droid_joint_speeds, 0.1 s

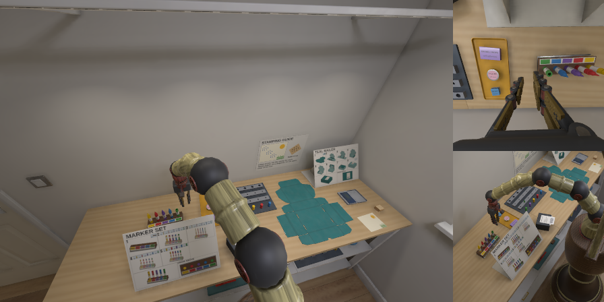R joints -14 40 23 67 1 49 19, 724 178 165, 1 1 -100, 9 100 1, 23. Torso joints 361. Base. Camera 63 163 1017, 75 -28 -60, -35 -94 0

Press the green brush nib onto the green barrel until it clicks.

[0.31, -0.12, 0.12, 0.19, 0.00, -0.19, -0.31, 0.83, 0.000, 0.000, 0.000, 0.00]
